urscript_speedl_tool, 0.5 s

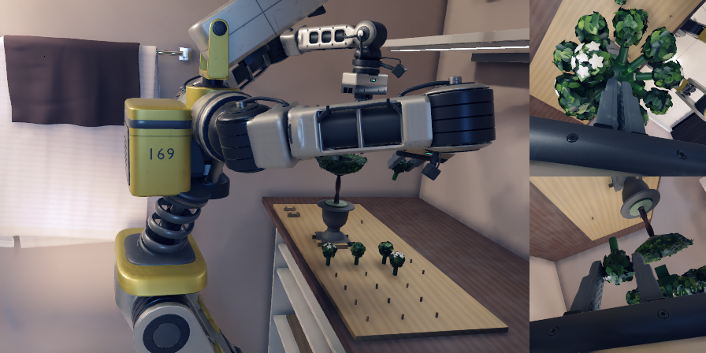R 323 209 1006, -23 61 76, -97 -15 -18, 34. L 242 133 1100, 0 100 0, -81 0 -59, 4. Base. Camera 1255, 1 25 97, 100 -6 0

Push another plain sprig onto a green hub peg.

speedl(in_tool([-0.164, 0.120, -0.081, 0.11, -0.38, 0.36]), a=5) # right
rq_move(180) # right
speedl(in_tool([0.000, 0.000, 0.000, 0.00, 0.00, 0.00]), a=5) # left
rq_move(255) # left
set_base([0.000, 0.000, 0.000])
